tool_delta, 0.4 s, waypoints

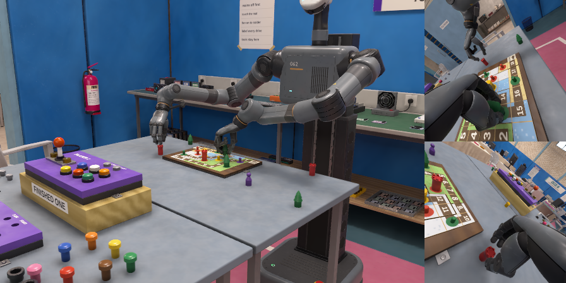R -233 443 1753, 0 100 -2, -30 -2 -95, 32, tips 17 22 123, 26 71 124, 6 71 125, -13 40 66. L 57 461 1635, -4 100 2, 94 5 -33, 14, tips 16 -31 124, 25 -62 125, 6 -60 124, -14 -42 56. Base. Camera 511, 0 25 97, 100 0 0

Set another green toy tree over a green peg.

R500500500500500500501t500500500i500500500m500500500r500500499 L500500516500500500486t502485496i499509497m500506498r500501500 B500500500
